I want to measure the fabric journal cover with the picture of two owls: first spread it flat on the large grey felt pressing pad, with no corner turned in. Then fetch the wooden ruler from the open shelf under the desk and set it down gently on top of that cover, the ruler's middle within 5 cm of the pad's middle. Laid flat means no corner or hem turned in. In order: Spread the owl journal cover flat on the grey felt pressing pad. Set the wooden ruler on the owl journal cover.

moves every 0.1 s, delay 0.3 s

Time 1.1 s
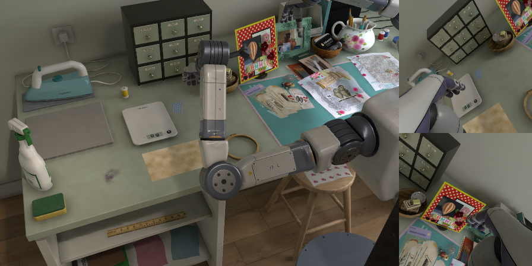C543 R581675585500600500465500594096t515488623i521606624m504606625r487607622l472604602e670650560 L502683500500600500536500407096t515512623i521394624m504394625r487393622l472396602e511695422

hold
Lm500502500
Li498500500m500519499r500511501l500502501
Li496500500m500544485r500542494l502524507
Li495500500m502556462r502564467l506554496
Lm502542456r503552448l507562468
Li498500500m502519468r502523454l504539454
Lr501504475l502512462
Lm500501493
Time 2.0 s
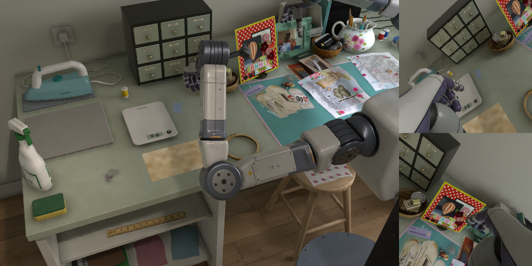C543 R581675585500600500465500594096t515488623i521606624m504606625r487607622l472604602e670650560 L502683500500600500536500407076t515512623i517395624m505447600r488449604l476436606e511695422

Lm500500495r500500498
Rm500498500 Lr500500498l500500498
Ri498500500m500481499r500489501l500498501
Ri496500500m500456485r500458494l502476507
Ri495500500m502444462r502436467l506446496
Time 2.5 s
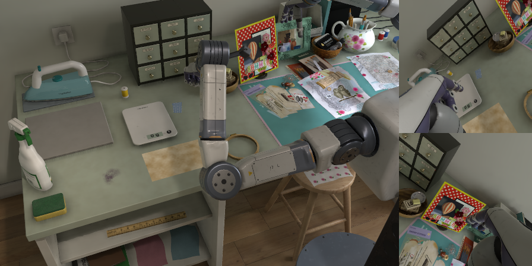C543 R581675585500600500465500594096t515488623i521606624m504606625r487607622l472604602e670650560 L502683500500600500535500407072t515512623i516395624m506456575r490460567l479461561e511695422

Rm502458456r503448447l507438468
Ri498500500m502481468r502475456l504461454
Rl502488462
Rm500498493
Rt500501500i499499500m500500495r500501495l501500494
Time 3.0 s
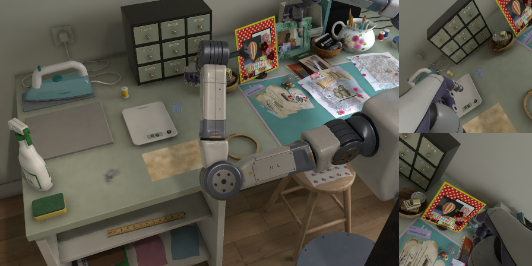C543 R581675585500600500465500594071t515488623i516604624m506544582r490540575l478538577e670650560 L502683500500600500535500407072t515512623i516395624m506456574r490460566l478461560e511695422

R509505500500499501500t500511501i499489501
R522512501499498503500t500512501l500500499
R537520502498498505500t500515501i500485501
R547525503497497506500t499513500i500487500
R552528502497497507500t499513500i500487500
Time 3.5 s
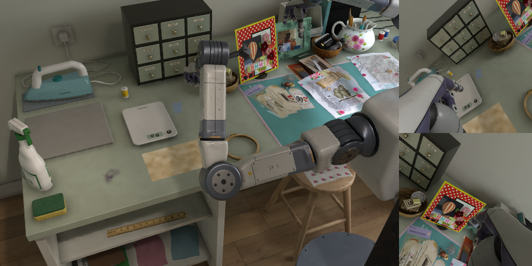C543 R583676585499600500464500593062t515494624i515598625m506544574r490540567l479539560e672650560 L501684500500600500535500407072t515512623i516395624m506456574r490460566l478461560e511695422

R553528501496496507500t500513500i500488500
R554529501496496506500t501506500i501495500r500500499
R554529502496496506500t501516498i501485498m500500498r500500497l500500498
R553529502496496506500t500502500i500497500m501500500r500500499l501500500
R553529502496496507500t500498500
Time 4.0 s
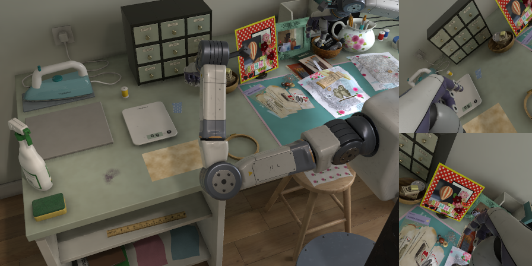C543 R606688586488599495459500591033t515514624i515579625m506544574r490540567l479539560e700660569 L501683500500600500535500407072t515512623i516395624m506456574r490460566l478461560e511695422

R553529502496496507500t500496501m500500501r500500501l500500501
R554530502496496506500r500500501
R554530502496496506500
R553529502496497506500t500501500
R553529502496497506500
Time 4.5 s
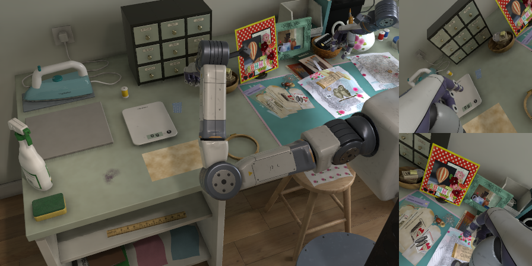C543 R632703587477597488453500588027t515517624i515575625m507544574r490540566l479539559e732676565 L502683500500600500535500407072t515512623i516395624m506456574r490460566l478461560e511695422

R552529502496496506500
R552529502496496506500
R550528502496496506500
R543523502497497505500
R532518502498498504500
